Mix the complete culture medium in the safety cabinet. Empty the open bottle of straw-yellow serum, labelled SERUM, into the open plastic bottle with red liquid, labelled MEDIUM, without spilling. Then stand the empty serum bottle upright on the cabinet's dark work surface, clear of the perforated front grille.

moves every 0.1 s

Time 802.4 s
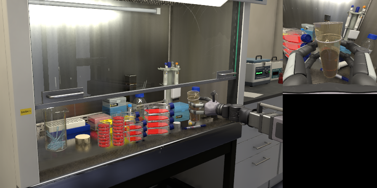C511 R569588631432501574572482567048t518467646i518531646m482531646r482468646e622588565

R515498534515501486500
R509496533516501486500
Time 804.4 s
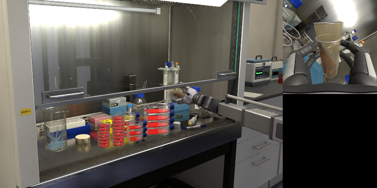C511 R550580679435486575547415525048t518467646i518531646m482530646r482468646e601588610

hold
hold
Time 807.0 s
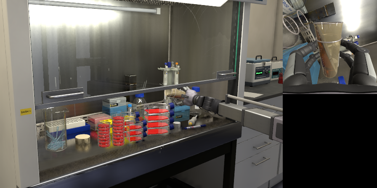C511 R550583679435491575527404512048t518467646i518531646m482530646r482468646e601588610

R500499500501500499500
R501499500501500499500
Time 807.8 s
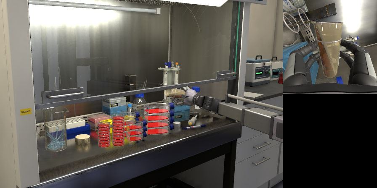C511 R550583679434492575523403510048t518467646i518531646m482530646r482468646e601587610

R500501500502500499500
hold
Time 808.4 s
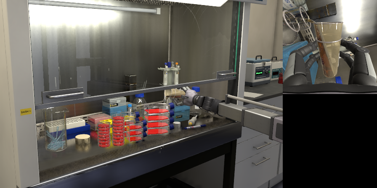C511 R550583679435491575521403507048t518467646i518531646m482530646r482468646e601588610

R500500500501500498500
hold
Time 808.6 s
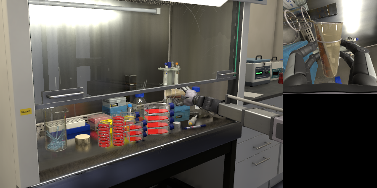C511 R550583679435491575520402506048t518467646i518531646m482530646r482468646e601588610

R500499500501500499500
hold
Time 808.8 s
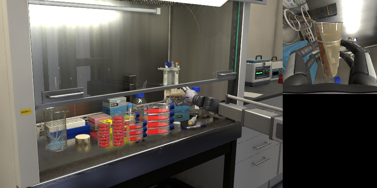C511 R550583679435491575519402505048t518467646i518531646m482530646r482468646e601588610

R500499499501500499500
R500499500501500498500
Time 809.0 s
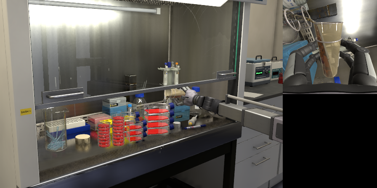C511 R550583679435491575519402505048t518467646i518531646m482530646r482468646e601588610

R500499500501500498500
R500499500502500499500
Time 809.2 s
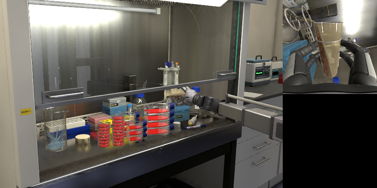C511 R550582679435492575517402504048t518467646i518531646m482530646r482468646e601588610

hold
R500499500501500499500
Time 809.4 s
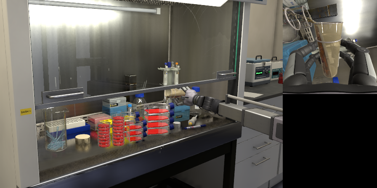C511 R550582679434491575517402503048t518467646i518531646m482530646r482468646e601588610

R500499500501501499500
R500499499501501499500
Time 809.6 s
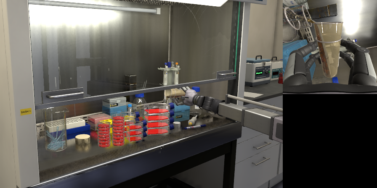C511 R550582679435490575517401502048t518467646i518531646m482530646r482468646e601588610

R500499499502500499500
R500499500502500499500
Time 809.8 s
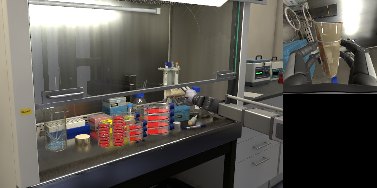C511 R550582678435490575516401501048t518467646i518531646m482530646r482468646e601588610

R500499500502500498500
hold
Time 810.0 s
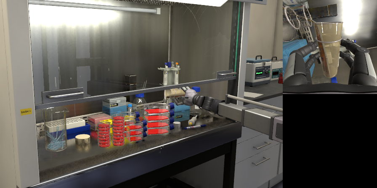C511 R550582678435490575515401499048t518467646i518531646m482530646r482468646e601588610

R500499499501500499500
R500499500502500499500
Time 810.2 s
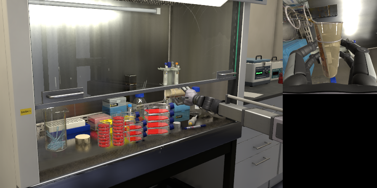C511 R550582678435490575514401498048t518467646i518531646m482530646r482468646e601588610

R499498500502500498500
R499498500502500498500
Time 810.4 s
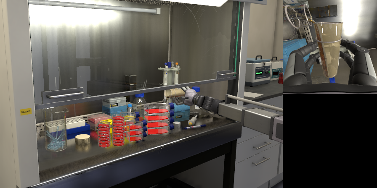C511 R550581678435489575513401497048t518467646i518531646m482530646r482468646e601588610

R500498499502501499500
R500498499502501499500
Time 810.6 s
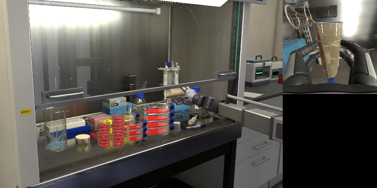C511 R550581678435489575512401496048t518467646i518531646m482530646r482468646e601588609

R499498499502500498500
R499499499502500498500
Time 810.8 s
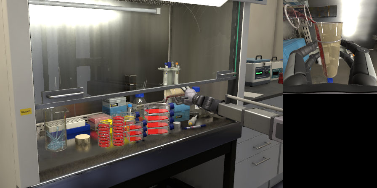C511 R550581678435488575511401493048t518467646i518531646m482530646r482468646e600588609

R500498499502500498500
R500498499502500498500
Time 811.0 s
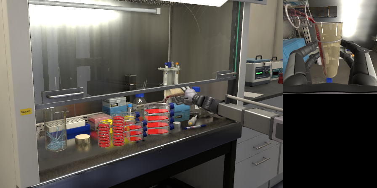C511 R550580678435488575509401492048t518467646i518531646m482530646r482468646e600588609

R500499499502500499500
R499499499
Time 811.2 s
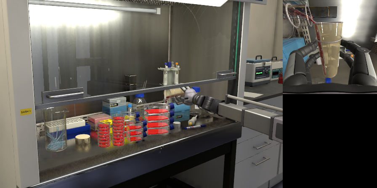C511 R550580678435487575508401490048t518467646i518531646m482530646r482468646e600588609

hold
hold
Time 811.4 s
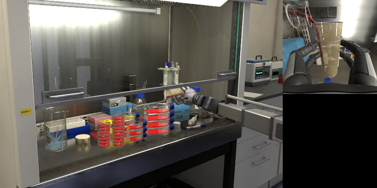C511 R549580677435487575509401490048t518467646i518531646m482530646r482468646e600588609

hold
hold
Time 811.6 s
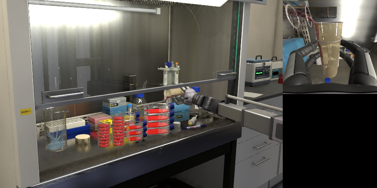C511 R549580677435487575509401490048t518467646i518531646m482530646r482468646e600588609

hold
hold
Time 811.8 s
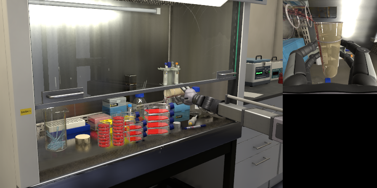C511 R549580678435487575509401490048t518467646i518531646m482530646r482468646e600588609

hold
hold
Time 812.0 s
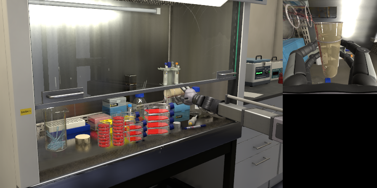C511 R549580678435487575508401490048t518467646i518531646m482530646r482468646e600588609

hold
hold
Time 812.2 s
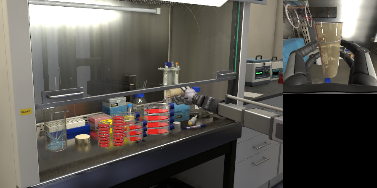C511 R549580678435487575508401490048t518467646i518531646m482530646r482468646e600588609

R500499500502501498500
R499497499505501497500
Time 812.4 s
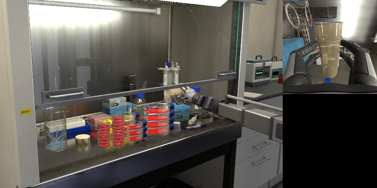C511 R549580678435487575507401489048t518467646i518531646m482530646r482468646e600588609

R498495497507501495500
R498495496509502494500
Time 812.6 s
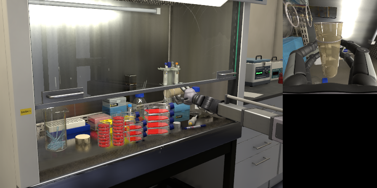C511 R549579677435485575504401484048t518467646i518531646m482530646r482468646e600588609

R498494496510502493500
R498494496510502493500
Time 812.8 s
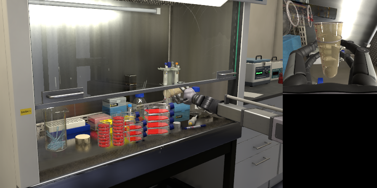C511 R549578676435484575500402478048t518467646i518531646m482530646r482468646e599588608

R499496498507502495500
hold
